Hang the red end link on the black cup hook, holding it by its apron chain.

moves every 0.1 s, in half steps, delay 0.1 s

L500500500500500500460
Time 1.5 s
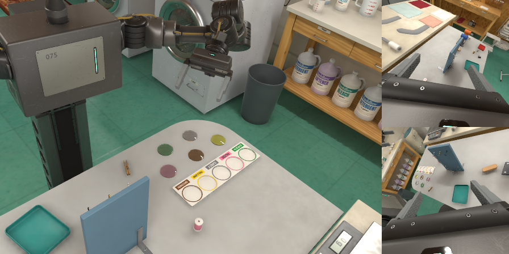C542 R372652382582556505482536408110e274633429 L519643442468545417407502536110e557649545

L492510494500496500460
L480526483500490500460
L463548472503484500460
L448564462503478500460
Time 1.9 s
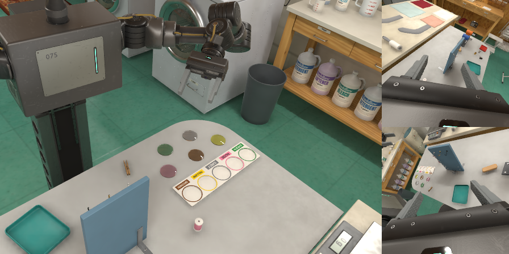C542 R372652382582556505482536408110e274633429 L517646440472545415405502532070e558649544

L435572461503476500462
L429574461503476500500
L428572462504476501500e484486400
L426572463504476501500e476454394
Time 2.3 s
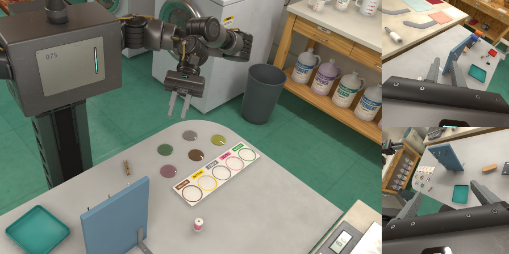C542 R372652382582556505481536408110e274633429 L504660432485547413401501517025e557651530

L426572463503476500500e463424387
L426572463503476500500e442400371
L429572463503476500500e412388353
L429574463504476501500e371372340
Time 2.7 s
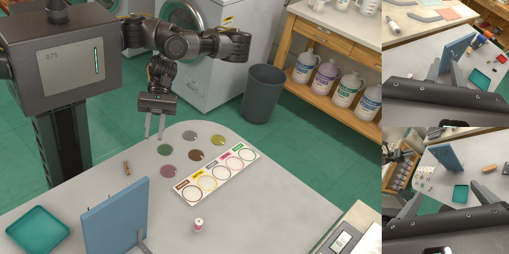C542 R372652382582556505481536408110e274633429 L490675424499549413400500501025e550639507

L433576462503476500500e329370338
L441576458503474500500e290384348
L450580453503474500500e279420370
L462582448506474500500e310474398
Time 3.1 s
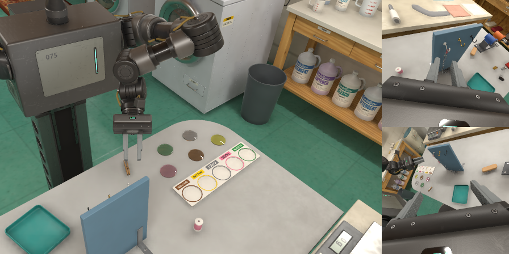C542 R372653382582556505481536408110e274634429 L477690415513550414401500485025e520616476

L482578445504474501500e373524427
L504572445504474501500
L520556455504478501500
L525540466504482501500
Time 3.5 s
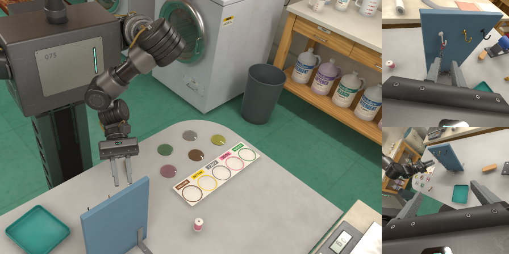C542 R372653382582556505482536408110e274634429 L474704404527552419405500469025e492617459

L518522482501488501500
L507510493
hold
hold
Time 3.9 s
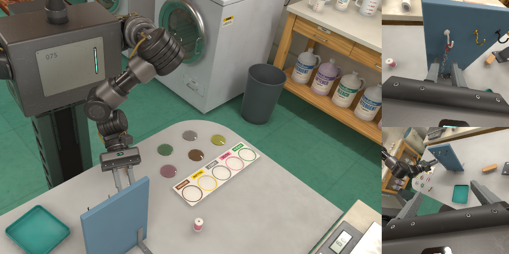C542 R372652382582556505482536408110e274634429 L477708401532553421407500463025e492622457

hold
L507504493501500501500
L511508486
L513506487
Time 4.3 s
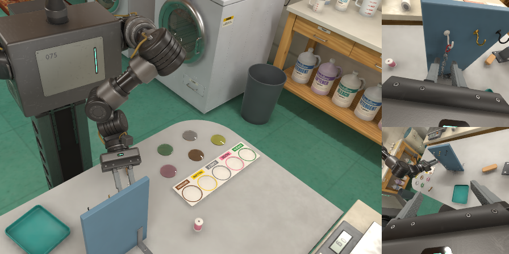C542 R372652382583556505482536408110e274634429 L478709400532553421407500463025e493622457

L510502493
L503500497500502500500
hold
hold
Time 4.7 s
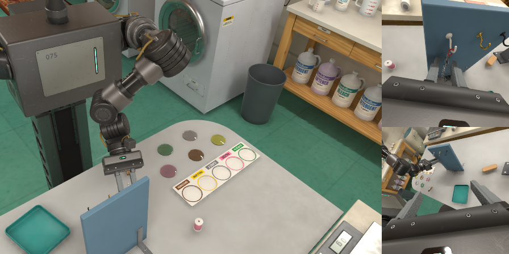C542 R372652382582556505482536408110e274634429 L479709398531553421407500463025e496624458

L501500501500500500475
hold
hold
hold
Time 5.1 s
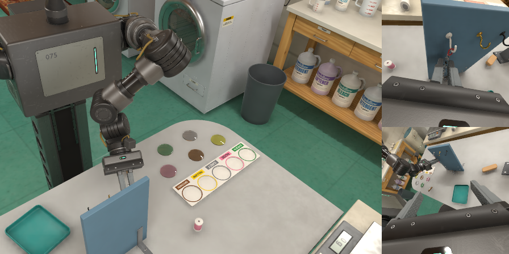C542 R372652382582556505482536408110e274634429 L479709399531553421407500463006e497624458

hold
hold
L499498501501500501500
L493496507508500503500
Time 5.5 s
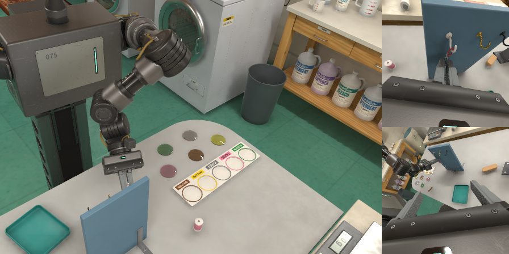C542 R372652382583556505482536408110e274634429 L479709399531553421407500463006e497624458

L487492516516500504500
L483486523524500510500
L479480527530500513500
L480472525533500513500
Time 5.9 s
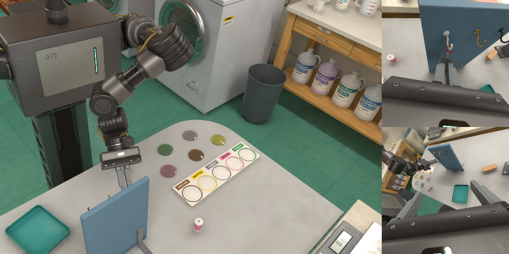C542 R372653382583556505482536408110e274634429 L476707402528564428407500463006e498620460

L483468523534500511500
L493464516533500513500e521458532
L501460513531500511500
L501460510525500511500
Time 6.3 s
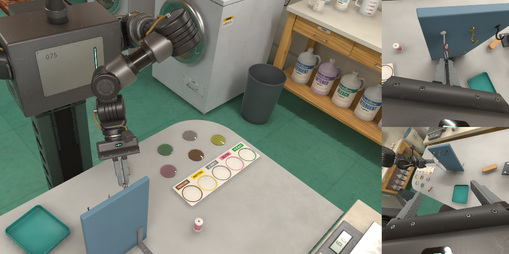C542 R372652382583556505482536408110e274634429 L474701406522580444407500463006e502612466

L500464506520500508500
L501468499
L506474494504500501500
L510478490
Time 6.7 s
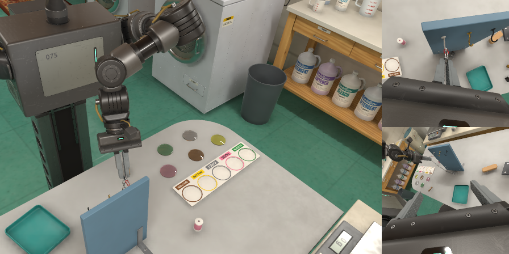C542 R372652382582556505482536408110e274634429 L474694406518587454407500463006e505607471

L513482490
L513482490
L508482492
L504486496
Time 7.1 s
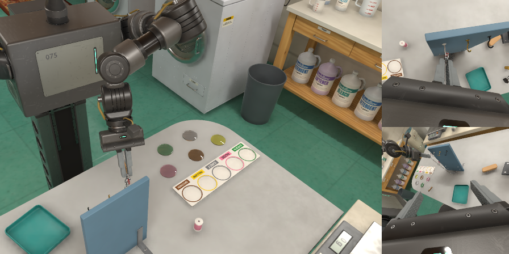C542 R372652382582556505482536408110e274634429 L476690404518587454407500463006e505605472

hold
hold
hold
hold
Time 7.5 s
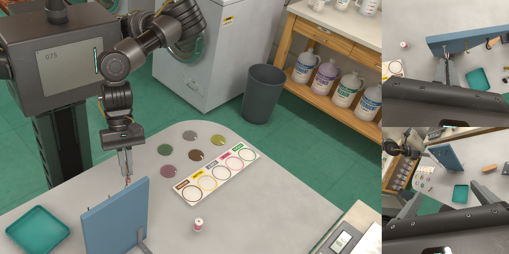C542 R372652382583556505482536408110e274634429 L476689404518587454407500463006e505604473

hold
hold
hold
hold
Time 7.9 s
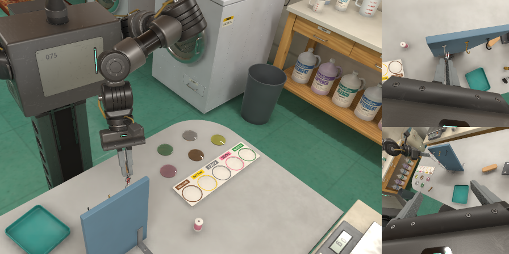C542 R372652382582556505482536408110e274634429 L476689404518587454407500463006e506604473

hold
hold
hold
hold
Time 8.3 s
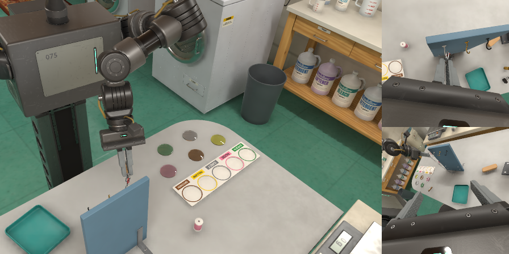C542 R372652382582556505482536408110e274634429 L476689404518587454407500463006e505604473

hold
hold
hold
hold
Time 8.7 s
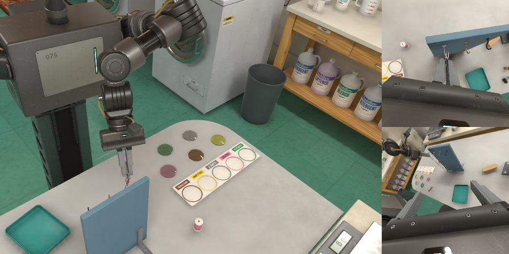C542 R372652382582556505482536408110e274634429 L476689404518587454407500463006e505604473

hold
hold
hold
hold
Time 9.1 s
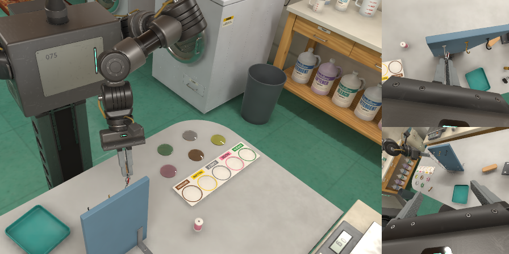C542 R372652382582556505482536408110e274634429 L476689404518587454407500463006e505604473

hold
hold
hold
L484496487
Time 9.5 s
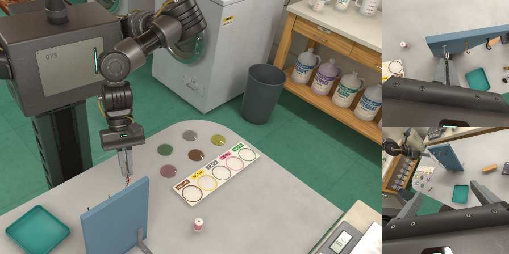C542 R372652382582556505482536408110e274634429 L476689404518587454407500463006e505604473

L467494470
L452492455
L445494445
L441498438
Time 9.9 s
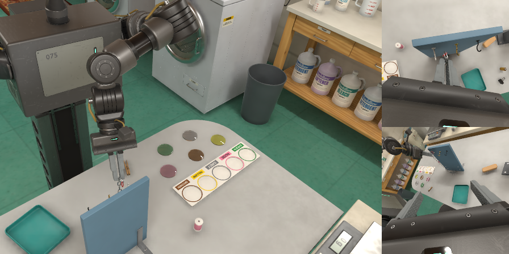C542 R372652382582556505481536408110e274634429 L470688398518587454407500463006e500605469

L442504434
L449510441e429520466
L457514449
L470518465
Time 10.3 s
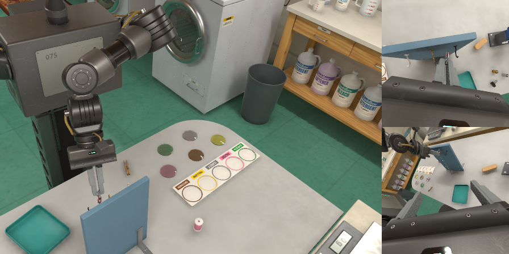C542 R372653382582556505481536408110e274634429 L459689385518587454407500463006e486609461

L482520479
L492514492
hold
hold
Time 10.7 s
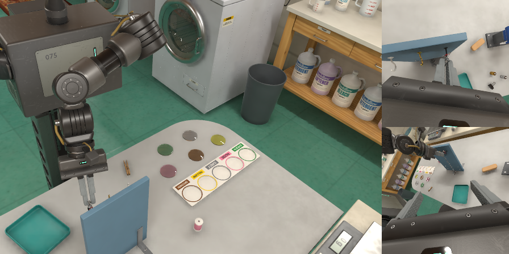C542 R372653382582556505482536408110e274634429 L456692381518587454407500463006e480612458

hold
hold
hold
L500500500
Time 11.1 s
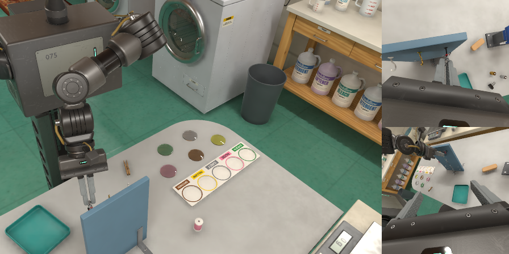C542 R372652382583556505482536408110e274634429 L456692381518587454407500463006e480612458

hold
hold
hold
hold
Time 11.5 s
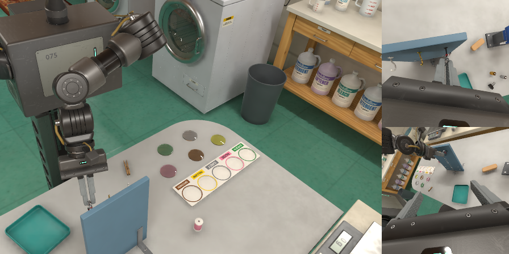C542 R372652382583556505482536408110e274634429 L456692381518587454407500463006e480612458

hold
hold
hold
hold
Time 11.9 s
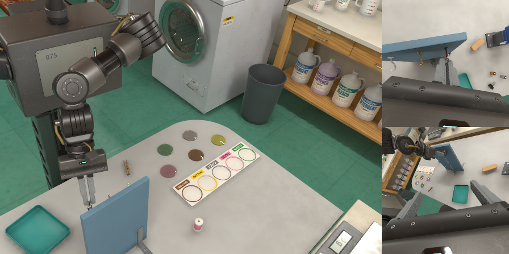C542 R372652382583556505482536408110e274634429 L456693381518587454407500463006e480612458

hold
hold
hold
L499500501
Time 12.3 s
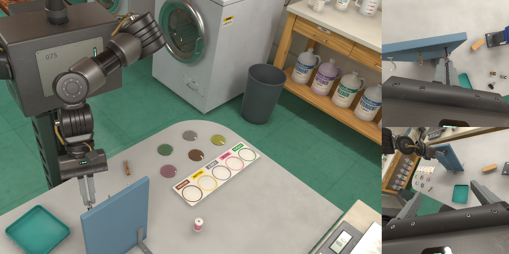C542 R372652382583556505482536408110e274634429 L456693381518587454407500463006e480612458

L497500503
L494500506
L494500508
L494500508
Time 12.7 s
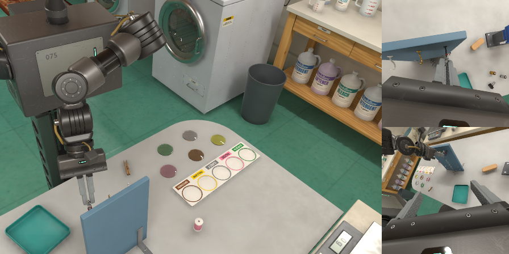C542 R372652382582556505482536408110e274634429 L455693382518587454407500463006e480612458

L494500508
L494498508
L494500508
L494502508
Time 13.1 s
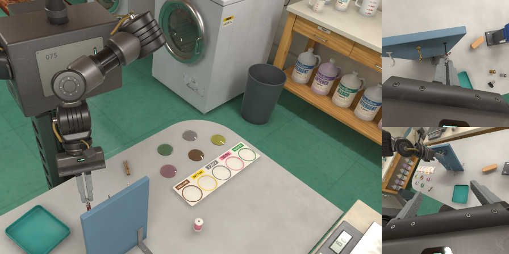C542 R372652382582556505482536408110e274634429 L454693383518587454407500463006e479612458

L493506507
L493512507
L493518507
L499526504496500499500
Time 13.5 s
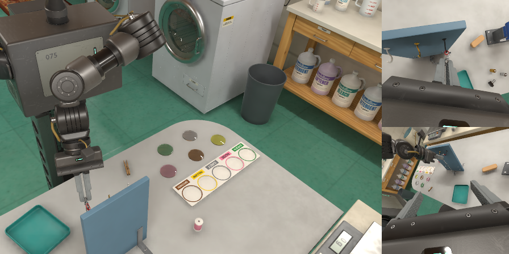C542 R372652382583556505482536408110e274634429 L452694385518587454407500463006e479612458

L500532500492500497500
L500536494486500494500
L496540490482500493500e496534484
L501540484477500492500e504548482
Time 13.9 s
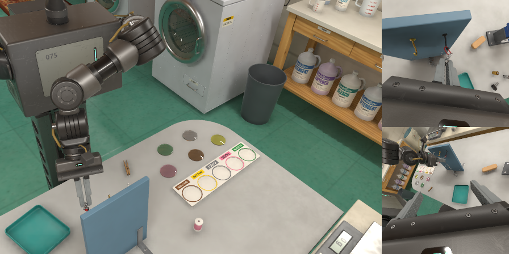C542 R372652382582556505482536408110e274634429 L452701384521583448407500463006e479615456

L511538480475500492500e513556482
L520530477477500492500e520554486
L523522477483500494500
L516510484490500496500
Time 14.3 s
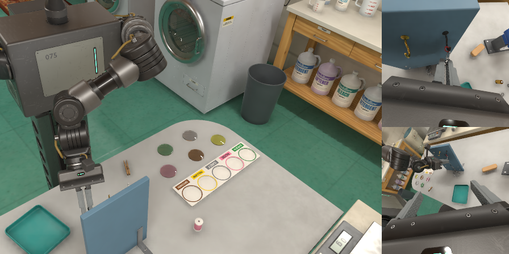C542 R372652382583556505482536408110e274634429 L454708380525573437407500463006e481625453

hold
hold
L500500503
hold
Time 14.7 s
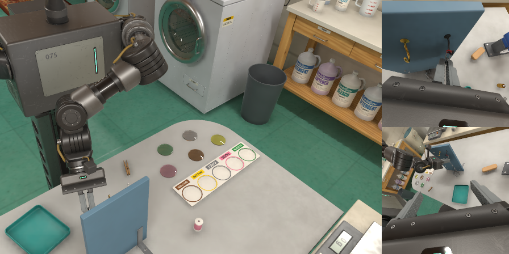C542 R372652382583556505482536408110e274633429 L455708379526571434407500463006e482628452

hold
hold
hold
hold
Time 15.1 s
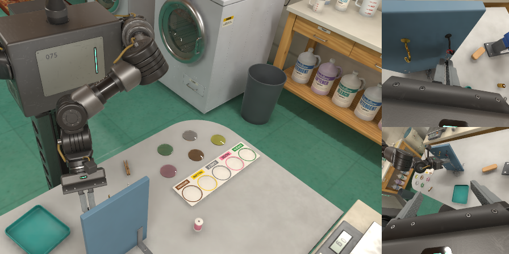C542 R372652382582556505482536408110e274633429 L456709379526571434407500463006e482628452

hold
hold
L500500500500500500520
hold
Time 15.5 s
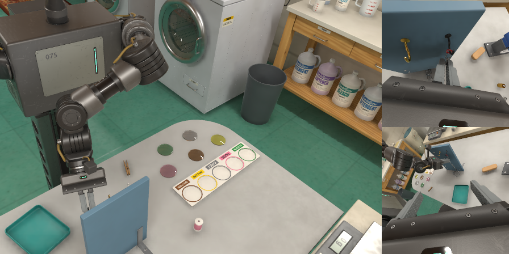C542 R372652382582556505482536408110e274633429 L456709379526571434407500463006e482628452

hold
hold
hold
Le510514499
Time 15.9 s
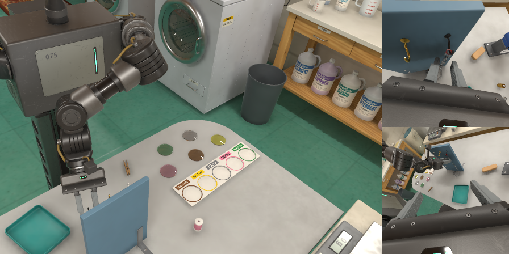C542 R372652382583556505482536408110e274633429 L456709379526571435407500463026e482628452

Le516528496
L500498503e518532496
L494494508e504508499
L483488517e490486501
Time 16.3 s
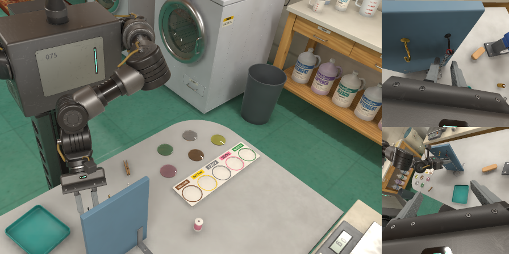C542 R372652382582556505482536408110e274634429 L455708379526571435407500463026e484632452

L469478531e479476501
L458470542e472470503
L455466548e465462504
L456466547e466470503
